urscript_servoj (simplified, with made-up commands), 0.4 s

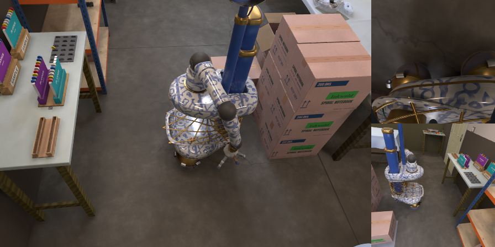R joints -104 91 19 90 -52 18 172, -145 269 265, -1 -23 -97, 97 -24 4, 142, tips 0 -109 127, 95 55 129, -95 55 129. Torso joints 297. Base. Camera 339 1178 1915, -11 -58 -80, -99 12 6
servoj([-1.8161, 1.5879, 0.3289, 1.5782, -0.9130, 0.3212, 3.0052])
rq_move(0)
set_thumb([0.000, -0.109, 0.127])
set_index([0.095, 0.055, 0.129])
set_middle([-0.095, 0.055, 0.129])
set_torso([0.297])
set_base([0.000, 0.000, 0.0000])

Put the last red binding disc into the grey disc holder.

servoj([-1.7698, 1.6287, 0.3927, 1.5335, -0.8029, 0.3683, 2.6899])
set_thumb([0.000, -0.109, 0.128])
set_middle([-0.096, 0.055, 0.128])
set_torso([0.296])
